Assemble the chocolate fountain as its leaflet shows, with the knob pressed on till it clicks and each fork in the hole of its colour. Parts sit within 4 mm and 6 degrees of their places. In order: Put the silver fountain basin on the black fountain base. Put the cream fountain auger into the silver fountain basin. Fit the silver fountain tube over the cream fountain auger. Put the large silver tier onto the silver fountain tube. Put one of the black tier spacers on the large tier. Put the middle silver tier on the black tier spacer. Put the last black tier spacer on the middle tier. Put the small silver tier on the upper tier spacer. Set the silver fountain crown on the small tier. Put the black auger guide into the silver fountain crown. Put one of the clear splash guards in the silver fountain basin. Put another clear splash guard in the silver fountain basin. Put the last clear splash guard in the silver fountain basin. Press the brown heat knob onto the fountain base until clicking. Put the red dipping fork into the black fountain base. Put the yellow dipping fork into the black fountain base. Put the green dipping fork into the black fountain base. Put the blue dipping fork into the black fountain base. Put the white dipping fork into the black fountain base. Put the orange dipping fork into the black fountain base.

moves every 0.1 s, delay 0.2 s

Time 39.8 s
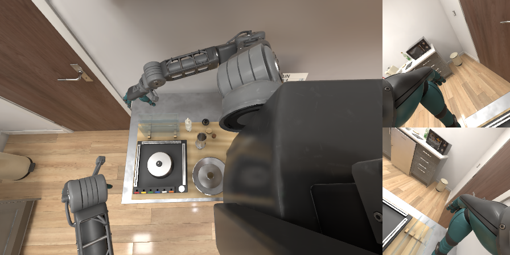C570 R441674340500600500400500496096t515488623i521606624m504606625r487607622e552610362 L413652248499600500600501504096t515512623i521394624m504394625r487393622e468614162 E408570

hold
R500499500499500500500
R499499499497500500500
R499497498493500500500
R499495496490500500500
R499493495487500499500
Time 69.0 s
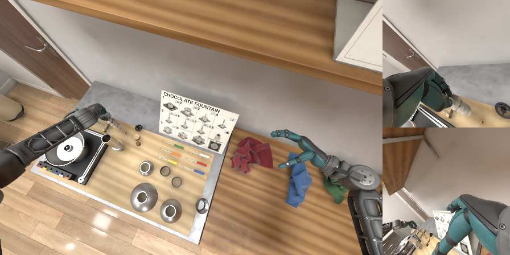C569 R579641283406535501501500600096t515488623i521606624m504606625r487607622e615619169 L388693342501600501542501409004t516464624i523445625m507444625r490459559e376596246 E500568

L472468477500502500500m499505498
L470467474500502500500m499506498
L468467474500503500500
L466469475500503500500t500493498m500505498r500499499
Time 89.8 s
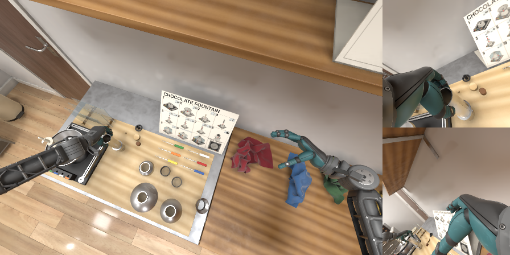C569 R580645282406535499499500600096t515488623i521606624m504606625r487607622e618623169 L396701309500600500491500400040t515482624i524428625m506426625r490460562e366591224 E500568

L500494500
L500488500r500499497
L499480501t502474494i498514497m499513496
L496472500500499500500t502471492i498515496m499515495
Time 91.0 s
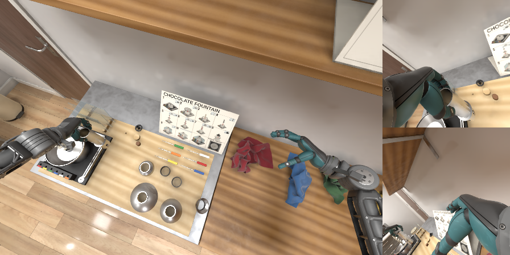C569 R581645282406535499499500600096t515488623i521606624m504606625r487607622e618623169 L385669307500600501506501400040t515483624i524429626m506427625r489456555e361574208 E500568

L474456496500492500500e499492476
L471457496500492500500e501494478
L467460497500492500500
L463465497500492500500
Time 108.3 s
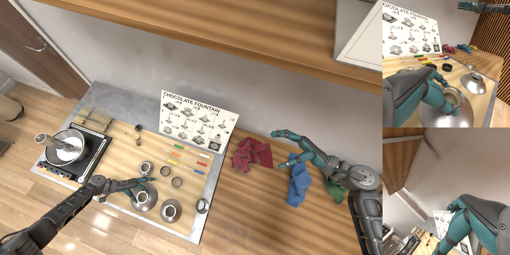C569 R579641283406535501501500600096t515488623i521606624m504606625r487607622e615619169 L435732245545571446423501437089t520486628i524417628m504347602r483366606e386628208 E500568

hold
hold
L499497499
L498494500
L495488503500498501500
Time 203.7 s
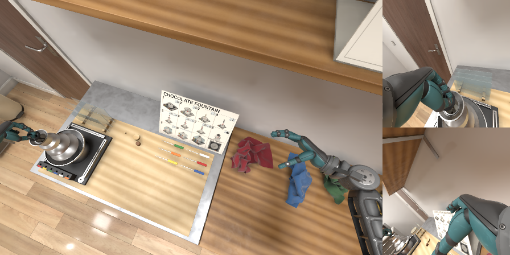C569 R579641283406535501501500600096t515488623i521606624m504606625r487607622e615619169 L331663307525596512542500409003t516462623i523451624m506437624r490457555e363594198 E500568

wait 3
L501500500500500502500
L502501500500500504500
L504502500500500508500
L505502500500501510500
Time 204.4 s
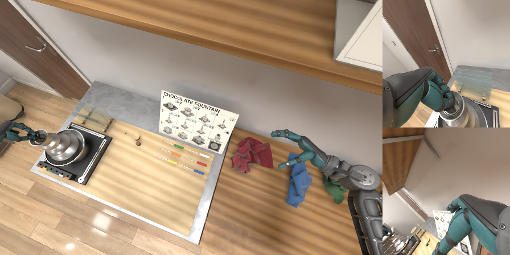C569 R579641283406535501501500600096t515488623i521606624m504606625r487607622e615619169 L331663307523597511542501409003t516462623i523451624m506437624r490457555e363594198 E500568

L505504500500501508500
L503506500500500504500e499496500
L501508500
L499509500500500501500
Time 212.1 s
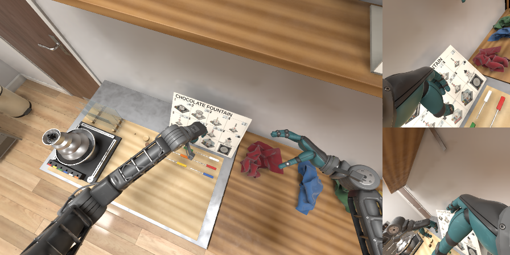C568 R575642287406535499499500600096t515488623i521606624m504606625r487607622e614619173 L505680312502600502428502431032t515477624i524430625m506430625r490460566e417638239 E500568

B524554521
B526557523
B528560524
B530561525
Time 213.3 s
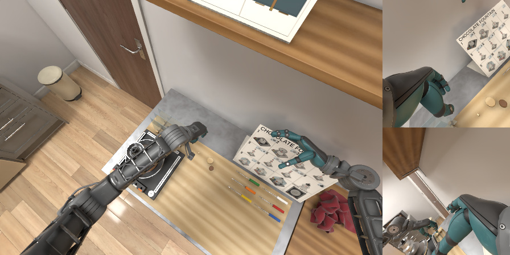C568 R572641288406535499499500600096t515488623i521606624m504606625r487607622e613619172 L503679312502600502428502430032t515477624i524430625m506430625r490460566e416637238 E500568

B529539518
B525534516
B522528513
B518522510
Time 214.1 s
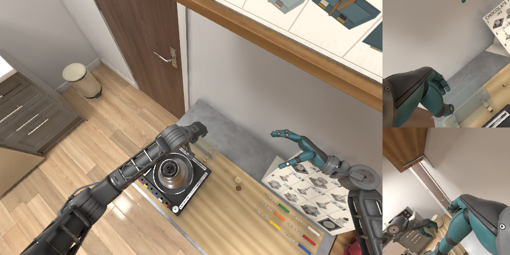C568 R572644283406534498498500600096t515488623i521606624m504606625r487607622e612621170 L503682307502600502429502430032t515477624i524430625m506430625r490460566e414640233 E500568

hold
hold
hold
hold
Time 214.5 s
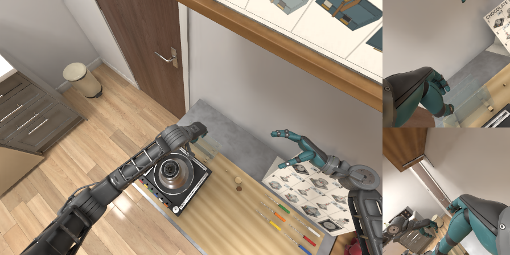C568 R580643286406535500500500600096t515488623i521606624m504606625r487607622e616621173 L511682310502600502428502431032t515477624i524430625m506430625r490460566e420640238 E500568

hold
Lt500501500i500498500m500499500
Lt500508502i500490502m500494501r500501505
Lt500521502i499477502m499482502r499498526
Lt500530499i498473500m498472501r498472551
Lt501527497i497476497m498476500r497444550
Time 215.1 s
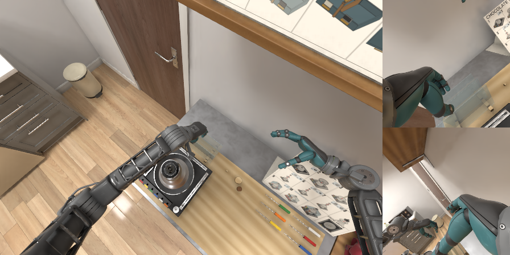C568 R580643286406535500500500600096t515488623i521606624m504606625r487607622e616621173 L511682310502600502428502431041t515481625i524424627m506427626r490461568e420640238 E500568

Li498486497m498480498r499443530
Lr500462507
Lr500483498
Lr500489498
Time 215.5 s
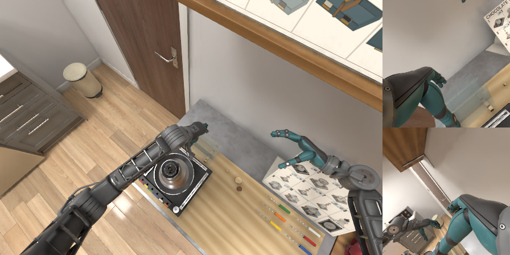C568 R580643286406535500500500600096t515488623i521606624m504606625r487607622e616621173 L511682310502600502428502431096t515510624i521396625m504399627r487414623e420640238 E500568

Lt500489501i500512501m500512500r500509499
Lr500511500
L500501500t500486501i500512500m500511500
Lt499488500i500509499m500511500r500511500
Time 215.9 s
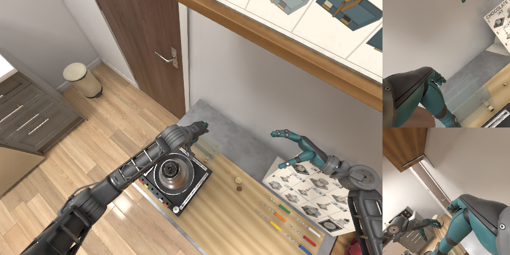C568 R580643286406535500500500600096t515488623i521606624m504606625r487607622e616621173 L511682310502600502428502431096t515510624i521398625m504396626r488397622e420640238 E500568

Lt499488500i500511500m500512500r500511500
Lt500488500i500512500m500512500r500511500
Lt500489500i500512500m500512500r500512500
Lt500490500i500512500m500512500r500512500
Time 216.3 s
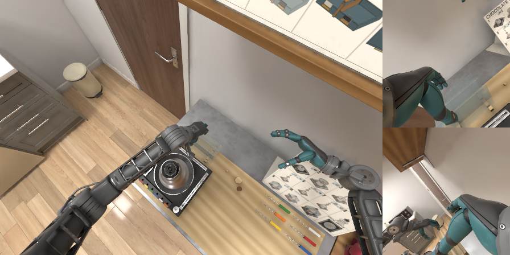C568 R580643286406535500500500600096t515488623i521606624m504606625r487607622e616621173 L511682310502600502428502431061t515491625i521416625m504414626r488417622e420640238 E500568

Lt500491500i500512500m500513500r500512500
Lt500491500i500512500m500513500r500511500
Lt500490500i500506500m500506500r500506500
Lt500491500i500505500m500506500r500504500
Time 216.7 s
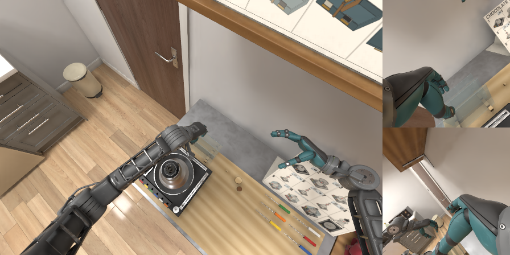C568 R580643286406535500500500600096t515488623i521606624m504606625r487607622e616621173 L511682310502600502428502431037t515481625i521429626m504427626r488429622e420640238 E500568

Lt500497499i500504499m500503499
Lt500497500i500502500
Lt500497499i500502499m500502499
Lt500498500i500499500m500500501
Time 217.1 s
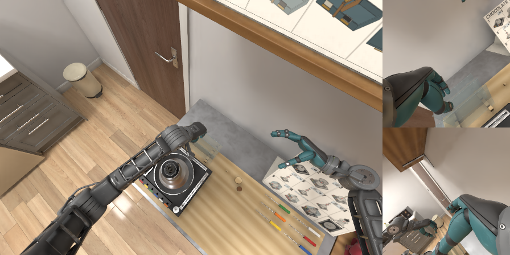C568 R580643286406535500500500600096t515488623i521606624m504606625r487607622e616621173 L511682310502600502428502431019t515471625i521437625m504436626r488436622e420640238 E500568

Li500499500
L500501500
L500503500m500500499
L501504499m500500499
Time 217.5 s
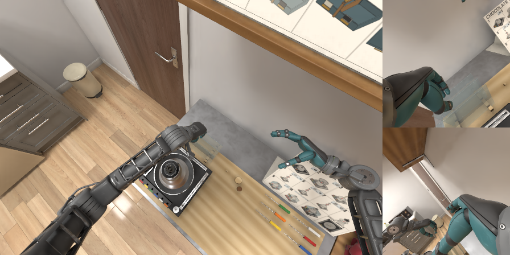C568 R580643286406535500500500600096t515488623i521606624m504606625r487607622e616621173 L511682310502600502428502431017t515469624i521438625m504437626r488436622e420640238 E500568

L501504499
L501505499
L501506500
L501506499
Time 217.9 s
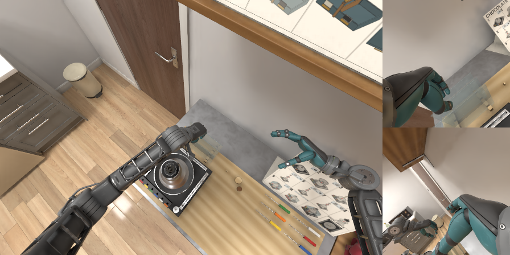C568 R580643286406535500500500600096t515488623i521606624m504606625r487607622e616621173 L511684310502600502428502431017t515469624i521437625m504437625r488436622e420640238 E500568

L500507499
L500508499
L501508500
L502508500
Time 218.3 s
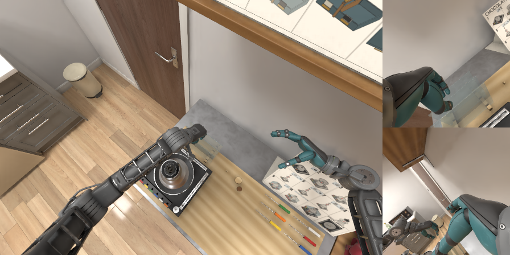C568 R580643286406535500500500600096t515488623i521606624m504606625r487607622e616621173 L511687310502600502428502431017t515469624i521437625m504437625r488436622e421640237 E500568

L501508499
L500508499
L500507500
L501506500
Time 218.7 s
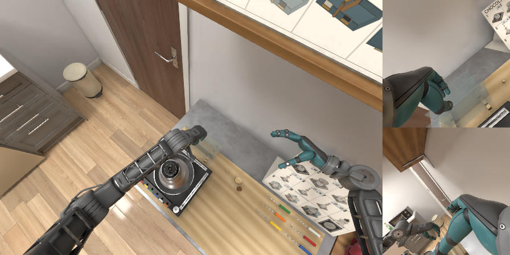C568 R580643286406535500500500600096t515488623i521606624m504606625r487607622e616621173 L511690310502600502428502431017t515469624i521437625m504437625r488436622e422641236 E500568

L501505499
L500504499
L500504500
L500503500
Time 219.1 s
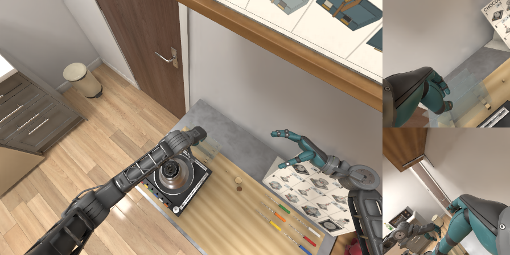C568 R580643286406535500500500600096t515488623i521606624m504606625r487607622e616621173 L512693309502600502428502431017t515469624i521437625m504437625r488436622e422641236 E500568

L500502500
L500502500
hold
hold
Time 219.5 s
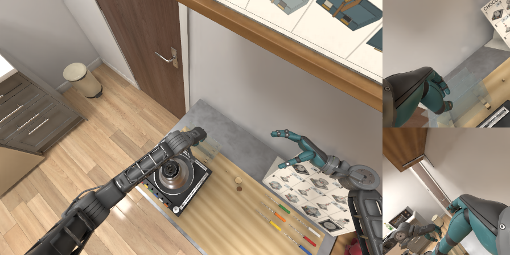C568 R580643286406535500500500600096t515488623i521606624m504606625r487607622e616621173 L512694309502600502428502431017t515469624i521437625m504437625r488436622e422641236 E500568

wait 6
L500504500
L500509500500500501500
L500514500
L501516500
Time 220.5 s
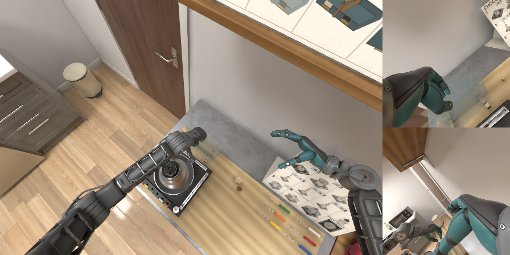C568 R580643286406535500500500600096t515488623i521606624m504606625r487607622e616621173 L512696309501600502428502431017t515469624i521437625m504437625r488436622e423641236 E500568

L500515500499500500500
L500512500
L500507500
hold
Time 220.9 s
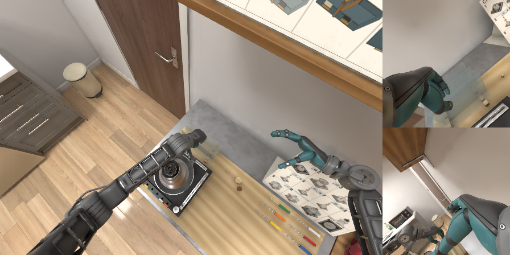C568 R580643286406535500500500600096t515488623i521606624m504606625r487607622e616621173 L512702310501600501428501431017t515469624i521437625m504437625r488436622e425642235 E500568

hold
hold
Lm500499501
hold
L501499501
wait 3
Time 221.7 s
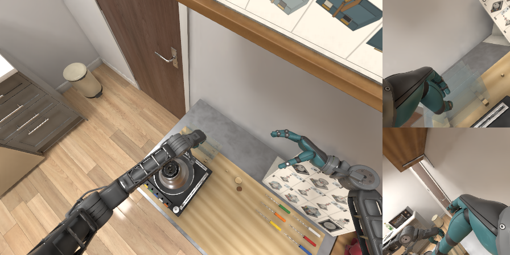C568 R580643286406535500500500600096t515488623i521606624m504606625r487607622e616621173 L512703309501600501428501431016t515469624i521437625m504438625r488436622e425642235 E500568

Lt500496500i500504500m500505500r500506500
hold
Lt500496500i500504500m500505500r500506500
Lt500496500i500505500m500506500r500506500
Lt500496500m500505500r500506500
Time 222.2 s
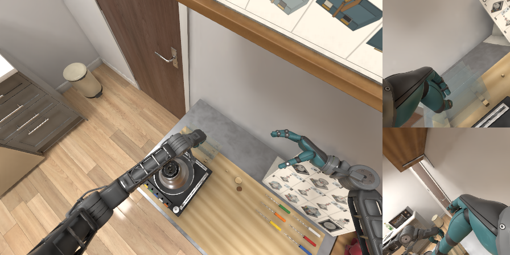C568 R580643286406535500500500600096t515488623i521606624m504606625r487607622e616621173 L512703310501600501428501431009t515466624i521441625m504442625r488441622e425642235 E500568

Lt500496500i500505500m500506500r500506499
Lt500496500i500505500
Lt500499500m500501499r500503500
Lt501493497i500503498m500502498r500503500
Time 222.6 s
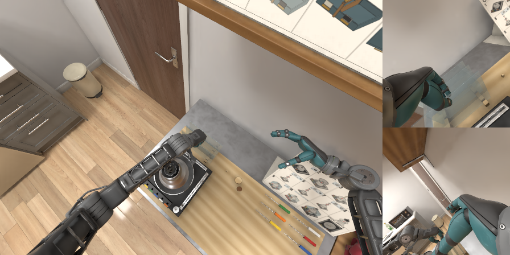C568 R580643286406535500500500600096t515488623i521606624m504606625r487607622e616621173 L512703310501600501428501431002t515463625i521445626m504447626r488448622e425642235 E500568

Lt501486495i499505497m500504498
Lt502481493i499507496m501505498
Lt501483494i499508497r500503499
hold
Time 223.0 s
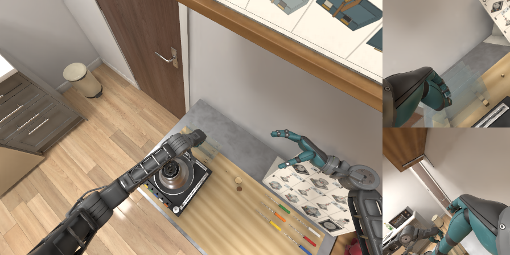C568 R580643286406535500500500600096t515488623i521606624m504606625r487607622e616621173 L512703310501600501428501431000t515461624i520446625m504448625r488450622e425642235 E500568

Li500509497r501504498
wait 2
L500497500
L500494501
L500488502
L499482503500501500500
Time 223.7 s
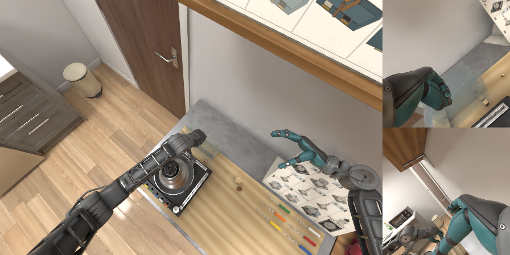C568 R580643286406535500500500600096t515488623i521606624m504606625r487607622e616621173 L512702309501600501428501431000t516461624i521447625m505448625r488450622e425642235 E500568

L495475506500505500500
L490472509500509499500
L484469513500512499500
L479469514499515499500
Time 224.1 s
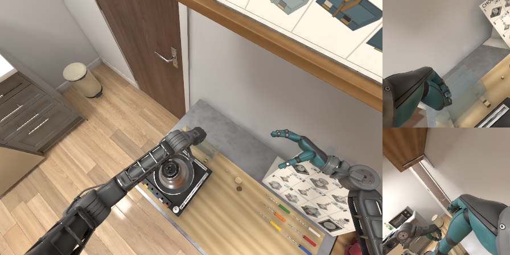C568 R580643286406535500500500600096t515488623i521606624m504606625r487607622e616621173 L511695311501600501425501433000t516461624i521446625m505448625r488451621e422640238 E500568

L476469516499517498500r500501499
L476470516499518498500
L476471515499518498500
L475473513499518499500
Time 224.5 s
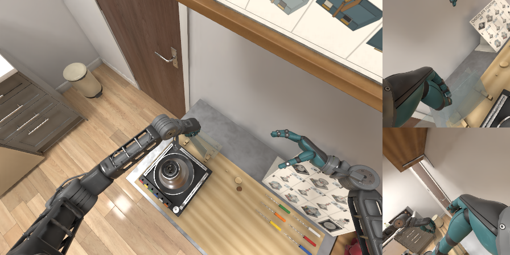C568 R580643286406535500500500600096t515488623i521606624m504606625r487607622e616621173 L503682316503600500413502451000t516461624i521446625m505449625r488451621e413633246 E500568

L474477511499518499500
L474481509498518499500
L473485506498518499500
L472489503499518499500
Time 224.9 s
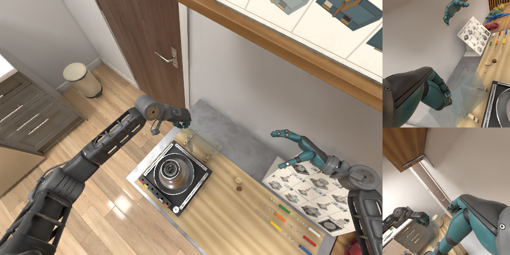C568 R580643286406535500500500600096t515488623i521606624m504606625r487607622e616621173 L491669322505600498402504480000t516461624i521446625m505449625r488451621e406624254 E500568

L472493499499518499500
L473496495498518499500
L475499492498518499500
L476503488498518499500
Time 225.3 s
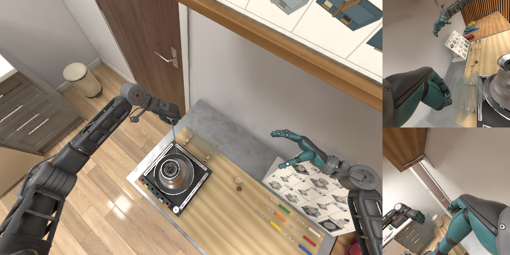C568 R580643286406535500500500600096t515488623i521606624m504606625r487607622e616621173 L479665323505600495400506507000t516461624i521446625m505449625r488451621e403620256 E500568

L479508484498517500500
L481512481498517500500
L483515478498518500500
L485518477498518500500
